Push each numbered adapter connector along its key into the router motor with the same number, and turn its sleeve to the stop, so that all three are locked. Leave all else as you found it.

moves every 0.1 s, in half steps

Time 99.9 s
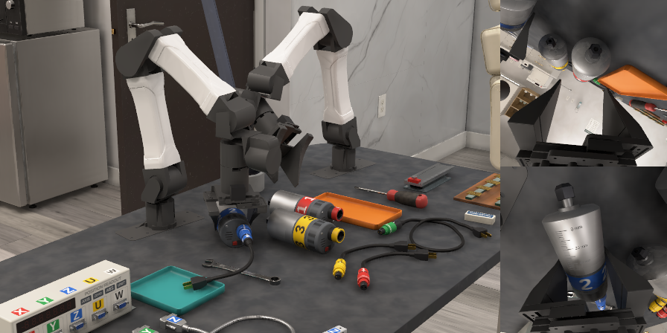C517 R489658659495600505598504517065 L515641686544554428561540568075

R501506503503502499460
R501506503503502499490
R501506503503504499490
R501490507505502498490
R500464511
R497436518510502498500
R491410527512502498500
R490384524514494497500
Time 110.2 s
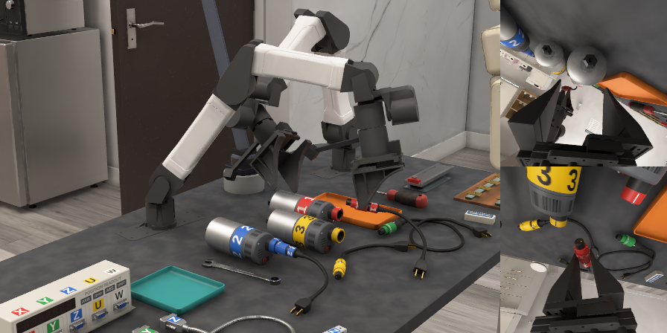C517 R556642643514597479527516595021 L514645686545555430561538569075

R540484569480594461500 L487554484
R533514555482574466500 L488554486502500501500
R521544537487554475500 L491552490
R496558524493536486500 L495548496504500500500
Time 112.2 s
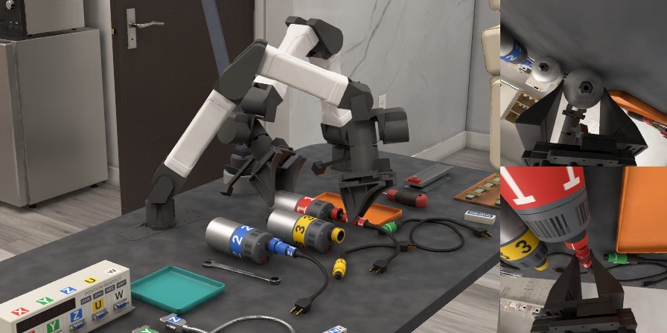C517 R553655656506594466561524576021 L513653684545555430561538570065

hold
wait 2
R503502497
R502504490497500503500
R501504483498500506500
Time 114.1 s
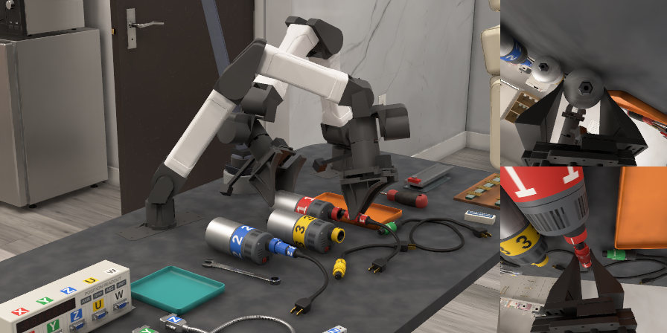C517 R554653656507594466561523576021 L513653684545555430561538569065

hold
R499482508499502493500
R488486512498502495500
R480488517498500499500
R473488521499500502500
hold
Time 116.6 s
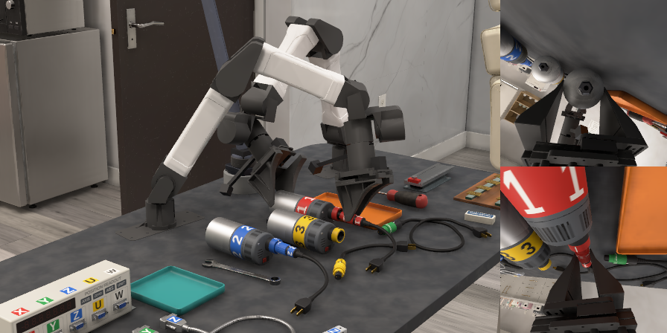C517 R551655656506594465561524576021 L513653684545555430561538570065

R509492504506496502500
R515482506502498496500
R517476505499498491500
R520474504498500488500
R519474502
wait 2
R508486497500500496500
R501498492499500502500
R500504485498500506500
R504508480497500507500
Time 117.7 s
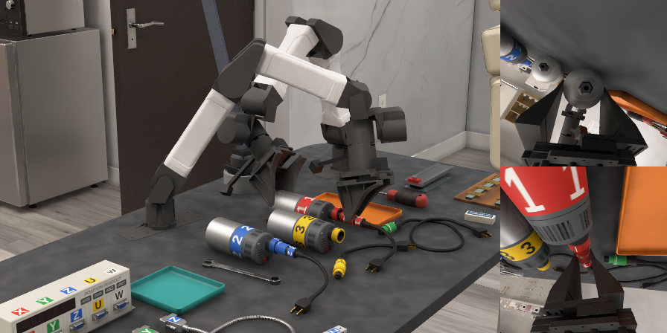C517 R551655656505594466560525576021 L513653684545555430561538570065

R510500487497498503500
R514488493495498496500
R516480498495500491500
R517472501495500487500
hold
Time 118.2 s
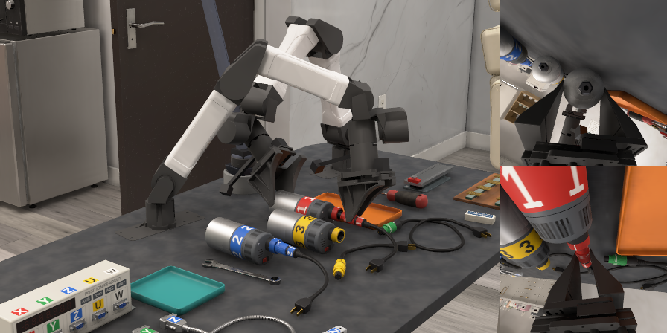C517 R552655657504594466560525576021 L513653684545555430561538570065

hold
R510484491496502494500
R506496487496502498500
R505504483497500503500
R506508481
R512500488496500498500
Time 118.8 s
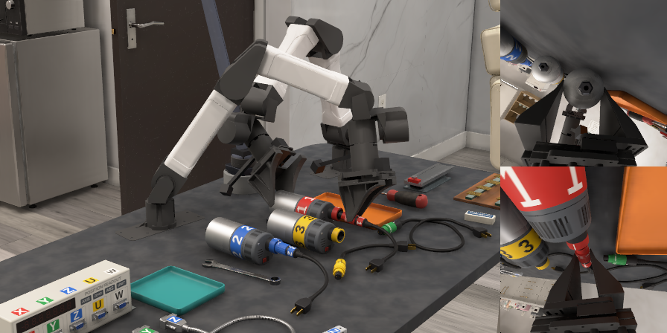C517 R552655656504594466560525576021 L513653684546555430561538570065

R514490493494500493500
R513482499496500489500
R512476503
R510474502494502489500
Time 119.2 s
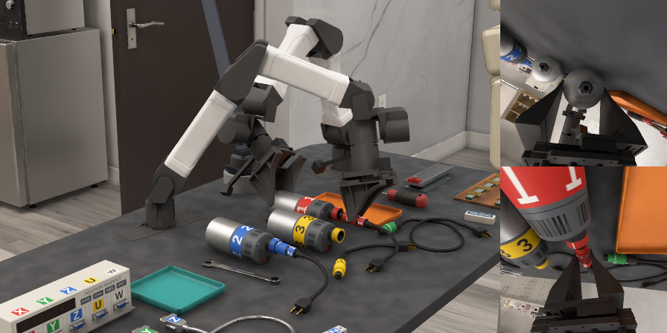C517 R553655656505594466560525576021 L513653684545555430561538570065

R506474501496502489500
hold
R507476499
hold
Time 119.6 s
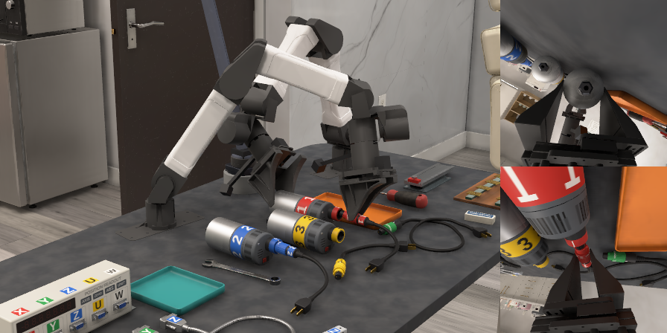C517 R553654656506594465560524576021 L513653684545555430561538570065

hold
R504480500
R501480503
R498482506
R492482508498500495500
R489482511499500497500
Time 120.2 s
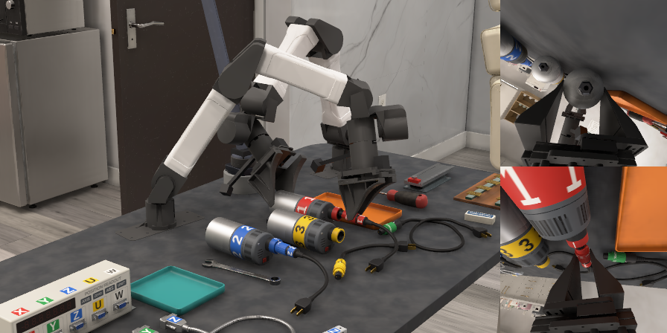C517 R552654657506594465560524576021 L513653684546555430561538569065

R486482513
R482484516500500500500
R481484518
R481484518501498503500
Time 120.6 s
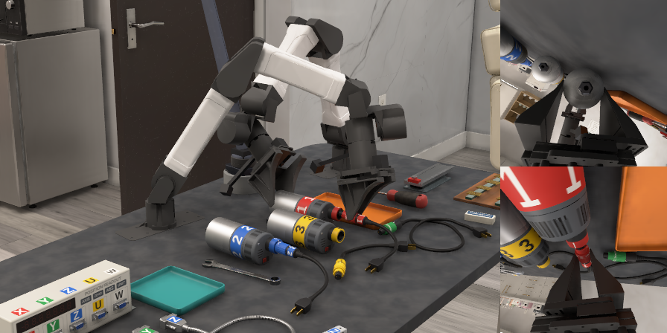C517 R552654657507593465561524576021 L513653684546555430561538569065

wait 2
R488488508504498502500
R494492499503498499500
R493502495504498502500
R491512496506498502500
R491504507
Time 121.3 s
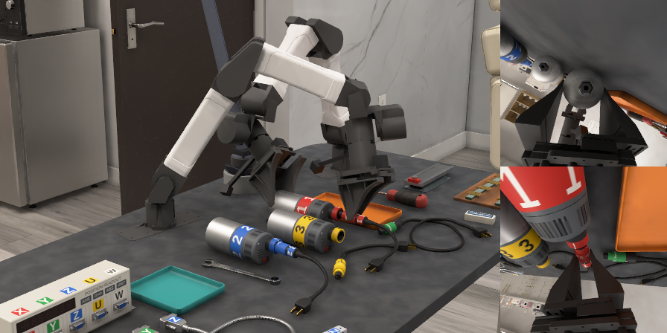C517 R552654656507593465561524576021 L513653684546555430561538569065

R488492519504498500500
R484486522504498500500
R475486524503498503500
R473488521
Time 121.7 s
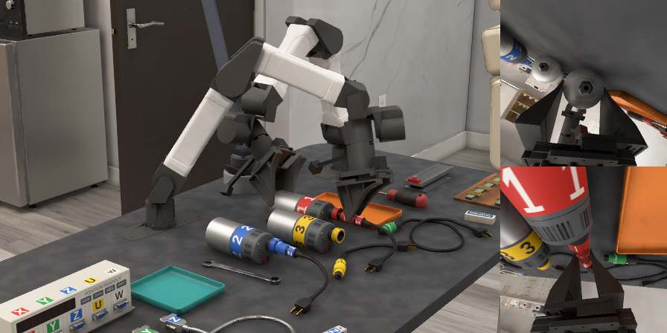C517 R551655657507593465560524576021 L513653684546555430561538570065

R473488521
hold
hold
R473486517 L503526508507502499500
R468486514502500510500 L505532513511502496500
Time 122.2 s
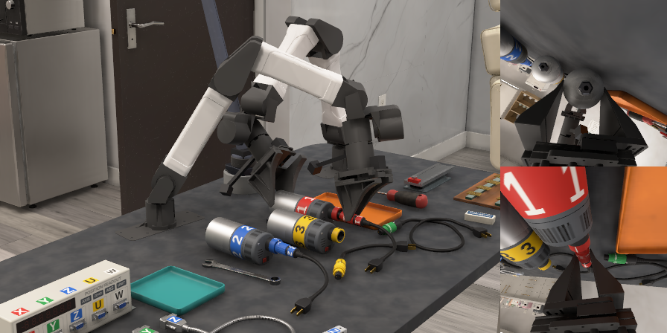C517 R551655657508593465561524576021 L513653684545555430561538569065

R450488524504498517500 L510540517515502496500
R430490535508498527500 L519548521519502491500
R410490547513496536500 L531554524521500487500
R396492555517496542500 L543560527523498482500
R395492557517494542500 L544560525
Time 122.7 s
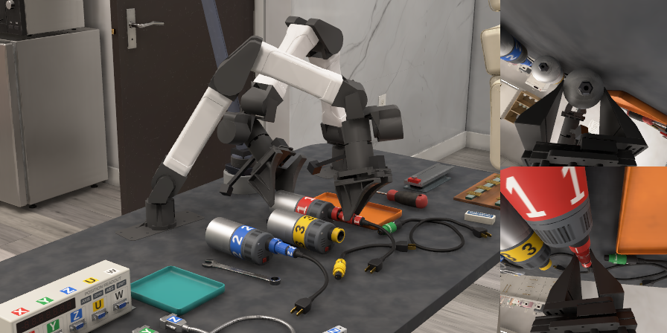C517 R550655657506593464561525576021 L513653684545555430561538570065

R407490549517496538500 L540556524520498483500
R452488525507498518500 L522538514513500490500
R492482503498500499500 L505520504506500496500
R501482498497500497500 L501518503503500497500
R501480498497500497500 L500518504
R499482497497500497500
hold
R496482500 L503518503505500498500
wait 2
R496482500499500497513
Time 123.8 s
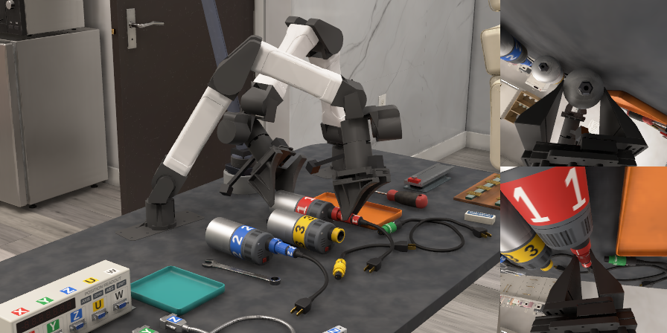C517 R550655658507593464561525575021 L513653684545555430561538569065

hold
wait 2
R499482502500500496500
R515482504513498484500
R535484510528496471500
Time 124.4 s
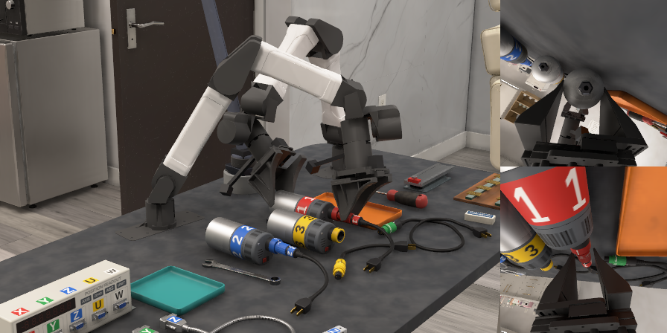C517 R550654658507593464561524575034 L513653684545555430561538569065

R542480518545494456500
R544476519557492448500
R539472517563492444500
R536470518564490442500
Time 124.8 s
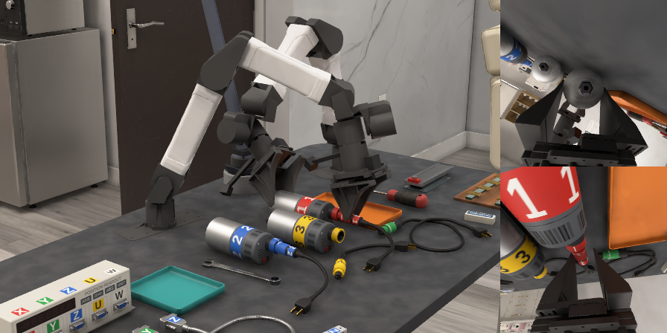C517 R552654658521596484563499577034 L513653684545555430561538569065

R531470520563488444500
R528470521561488443500
R524470519559488445500
R521470518557490448500
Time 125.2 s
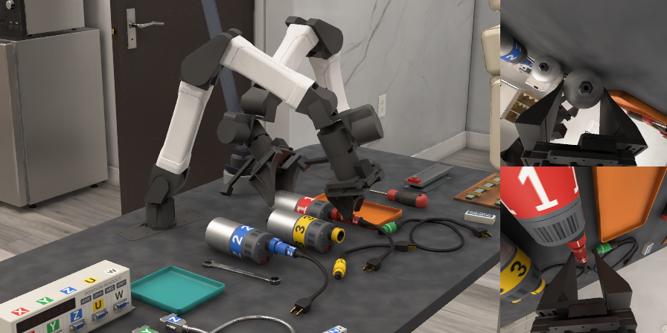C517 R553653659540591510560465572034 L513653684545555430561538569065

R515476515553492453500
R511486511549494462500
R501502507540498473500
R495514502530502485500
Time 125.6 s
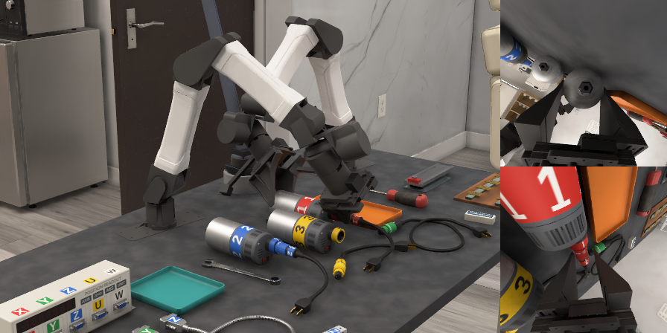C517 R552654659553580530553442561034 L513653684545555430561538569065

R497518503521502492500
hold
hold
hold
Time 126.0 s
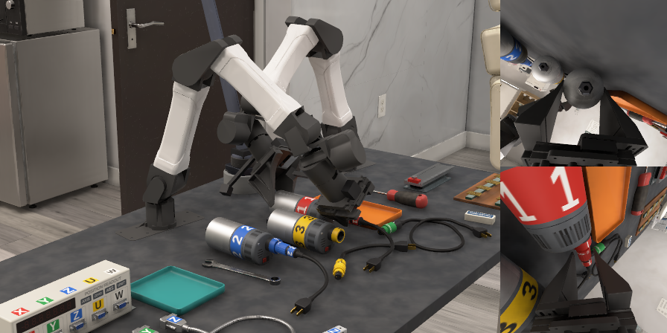C517 R552655659556576534551436557034 L513653684545555430561538569065

R498510504507500499467
hold
hold
hold
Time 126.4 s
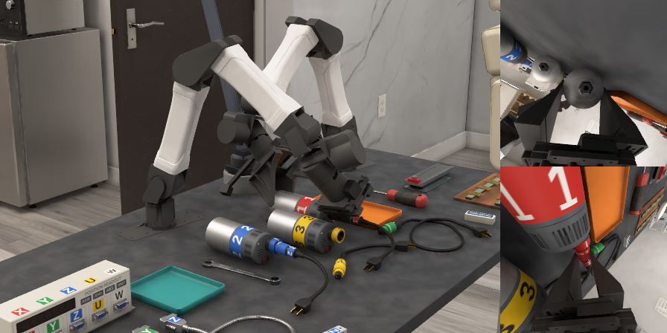C517 R552654659557575535550435557021 L513653684545555430561538569065

R492512508507500503500 L504522506
R472508534512496512500 L513536514511502494500
R445506568522492525500 L528554525520500489500
R402508608538486544500 L564572534530496476500
R355506647556484567500 L601590543538490462500
R309498682575480589500 L639604557546486448500
R272486712593478609500 L673614569555482437500
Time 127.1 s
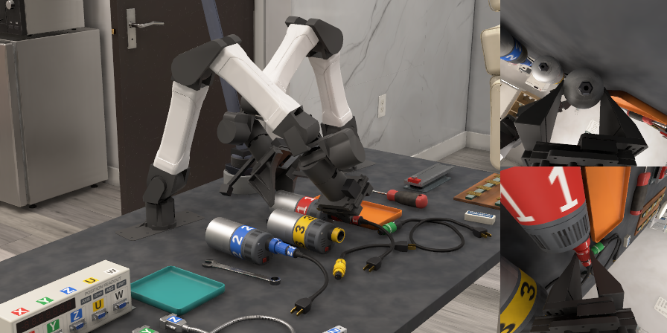C517 R551655660555576535551437558021 L513654684546556431561537570065

R255474728603478620500 L690618575560480430500
R244466738611480628500 L702620578562478426500
R244460737611480628500 L702618578
R244460732608480629500 L697612573
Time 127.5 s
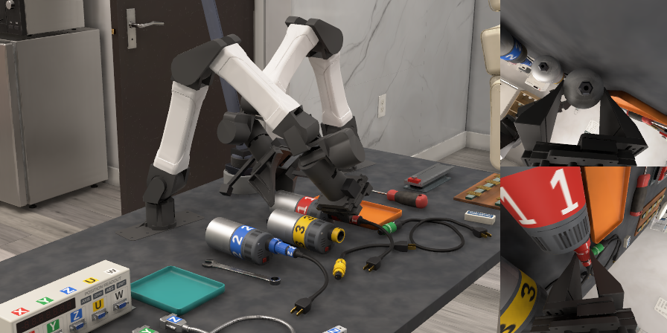C517 R549656661553577536552437558021 L514656685547557432561534571065

R247464720595480628500 L684602568555480432500
R500500500500500500500 L500500500500500500500
hold
hold
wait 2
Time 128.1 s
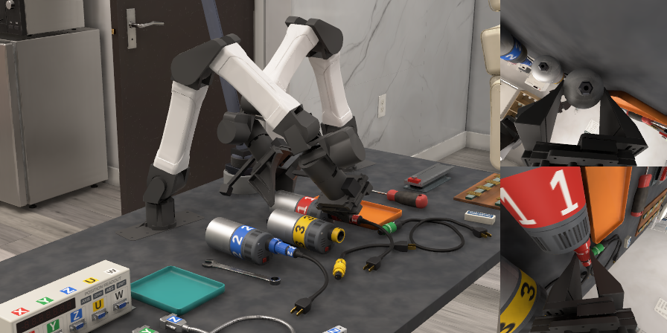C517 R552654660556576533551437559021 L513653684546555430560538570065

L512522512
L506512507503500497500
L502504501500500500500
L500502500
L500502500
hold
hold
R485508511504498506500
R492504508503500503500
R496502505501500503500
hold
R497502503
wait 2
R495500507504500502500 L500494496497500501500
R495496511506498502500 L501486492493498501500
R494492519508496501500 L506474487489496500500
R493488527512494503500 L512462488486494498500
R502488536513490501500 L514452493481490498500
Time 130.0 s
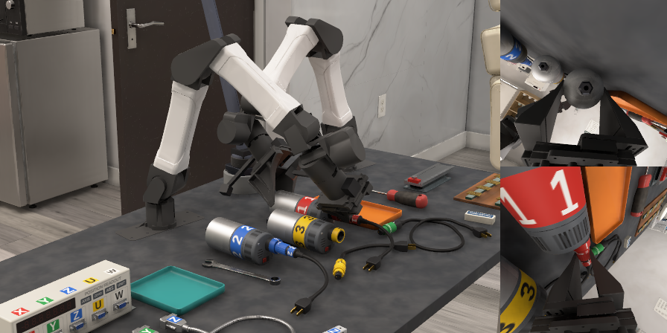C517 R552654660556576533550437559021 L513653684546555430560539570065

R511490546514486502500 L517444501479488498500
R521490557514482502500 L522440505478484499500
R528490562514480502500 L526440505480484500500
R526496550511482500500 L519446502482488501500
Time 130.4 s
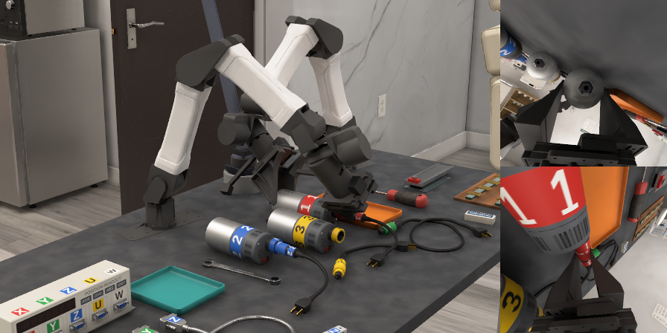C517 R554654664553576537548437562021 L514653686548555432557539572065

R518500534506488501500 L507456499486492503500
R512504518504492500500 L499466497488496502500
R509506508502496501500 L496476498493500501500
L498478499
R508506506
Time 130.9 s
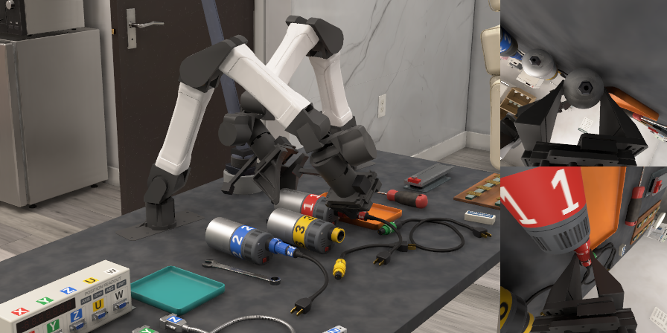C517 R556654665553576538546437562021 L514653687549556433555540573065

hold
hold
R508506506502496501514
hold
hold
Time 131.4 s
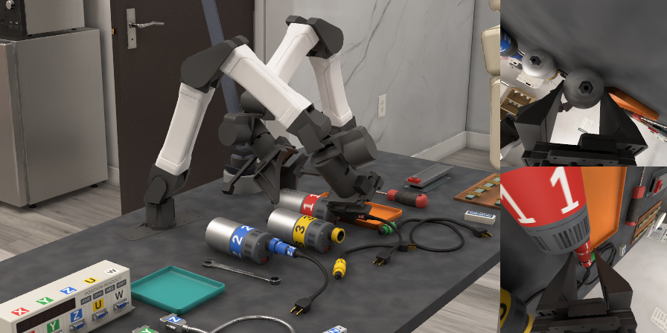C517 R556655665552576538546437562035 L514653687549556433555540573065

hold
R507498509512494492500
R506492511530490480500
R506490511547488472500
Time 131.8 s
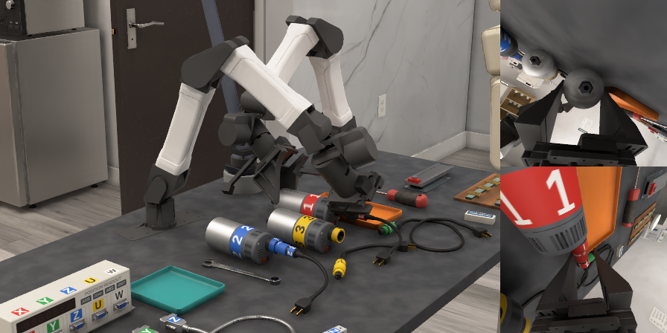C517 R557653666554573542544433560035 L514653687549556433555540573065

R503494508556486470500
R497504503554490475500
R495510502545492482500
R494510504533496488500
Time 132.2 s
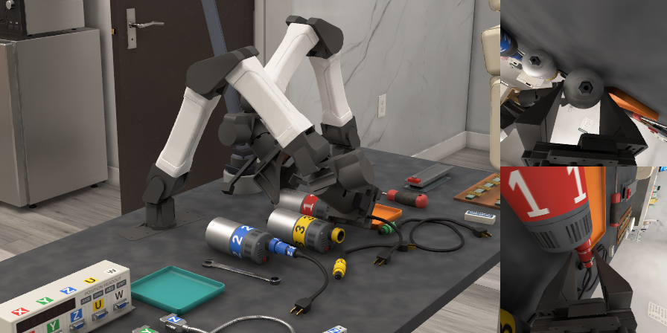C517 R556655665559557558536418544035 L514653687549556433555539573065

R496506505
hold
hold
hold
